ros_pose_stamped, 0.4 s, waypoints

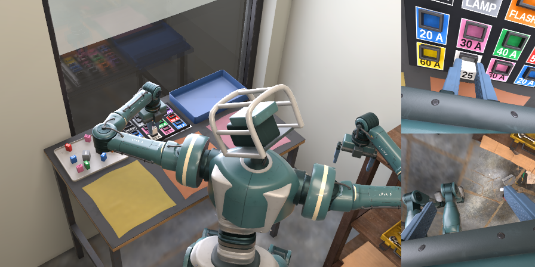R 327 -321 153, 0 0 -100, -1 -100 0, 110. L 349 483 54, 1 0 -100, 81 -59 1, 22. Base. Camera -1021 -112 1493, 69 19 -70, 30 -95 3
right_pose: {position: {x: 0.3274, y: -0.3205, z: 0.1529}, orientation: {x: -1.000, y: 0.004, z: -0.001, w: 0.002}}
right_gripper: {position: 0.1100}
left_pose: {position: {x: 0.3488, y: 0.4825, z: 0.0544}, orientation: {x: 0.891, y: 0.453, z: 0.003, w: 0.001}}
left_gripper: {position: 0.0218}
base: {forward: 0.0000, left: 0.0000, turn_left: 0.000}

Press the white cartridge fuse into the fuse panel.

left_pose: {position: {x: 0.3485, y: 0.4824, z: 0.0518}, orientation: {x: 0.892, y: 0.453, z: 0.003, w: 0.001}}
left_gripper: {position: 0.0005}
base: {forward: 0.0000, left: -0.0001, turn_left: 0.000}
